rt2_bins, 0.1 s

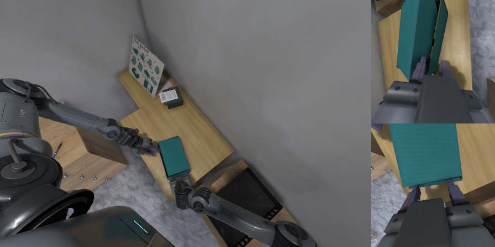R 215 83 82, 25 35 -90, 81 -58 0, 70. L 248 272 93, 16 -56 -82, -72 50 -48, 37. Base. Head 35 68. Camera 207 33 941, 31 22 -93, 57 -82 0

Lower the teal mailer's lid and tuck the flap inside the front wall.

0 128 128 128 128 128 128 64 128 128 126 128 129 128 155 128 128 128 128 128
